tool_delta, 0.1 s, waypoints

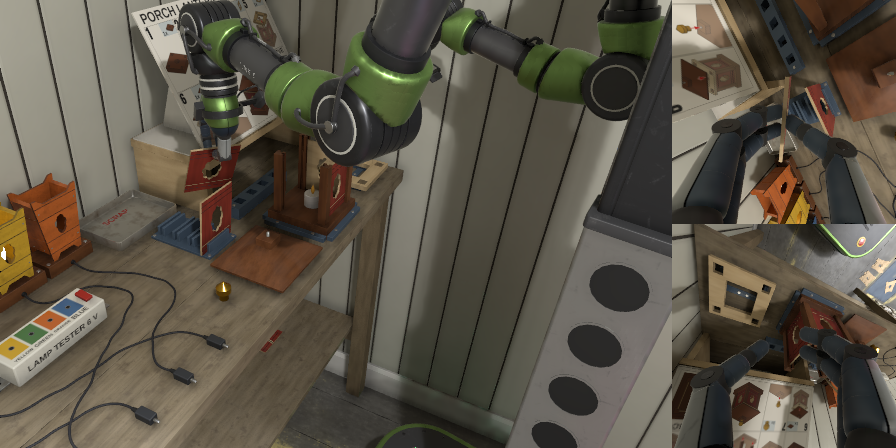R 118 452 1133, -34 94 -2, 7 0 -100, 33, tips 0 -25 145, 12 25 147, -12 24 146. L -190 464 938, -19 87 46, 41 50 -77, 0, tips 0 8 145, 12 -8 146, -12 -7 146. Base. Camera 668, 3 55 84, 100 -6 0

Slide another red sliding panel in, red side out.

R500500500t500500500i500500500m500500500 L514494487500505533500t500485492i500511495m500514494 B500500500
